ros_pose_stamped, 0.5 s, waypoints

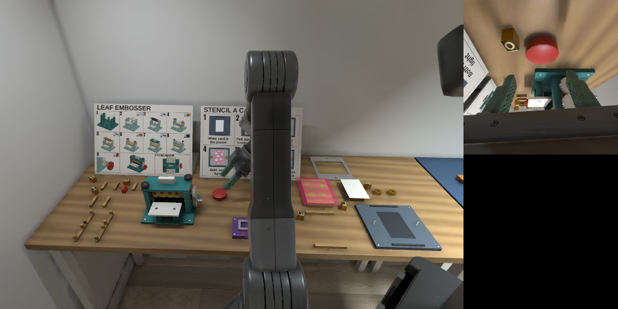R 478 -218 79, 32 53 -78, -85 52 1, 68. Base. Camera -102 252 693, 63 -54 -56, -65 -76 0
pose: {position: {x: 0.4777, y: -0.2181, z: 0.0793}, orientation: {x: -0.461, y: 0.824, z: 0.164, w: 0.286}}
gripper: {position: 0.0675}
base: {forward: 0.0000, left: 0.0000, turn_left: 0.000}

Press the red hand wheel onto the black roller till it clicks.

pose: {position: {x: 0.4808, y: -0.2174, z: 0.0637}, orientation: {x: -0.559, y: 0.736, z: 0.232, w: 0.305}}
base: {forward: -0.0001, left: 0.0000, turn_left: 0.000}
